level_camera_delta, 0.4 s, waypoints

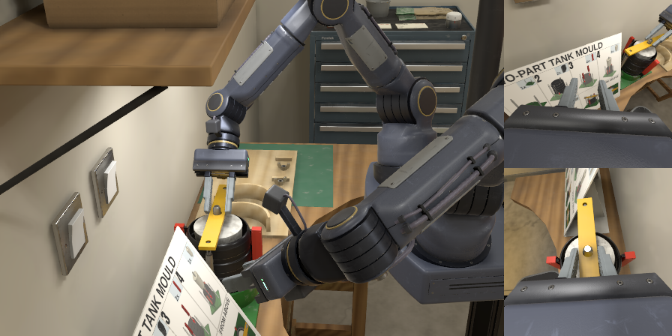R -92 650 1103, -8 68 -73, -99 0 12, 32. L -32 534 714, -63 57 52, 63 0 77, 34. Base. Camera 1662, -2 45 89, 100 3 0

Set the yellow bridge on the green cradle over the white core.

R500510500500500500469 L500500500
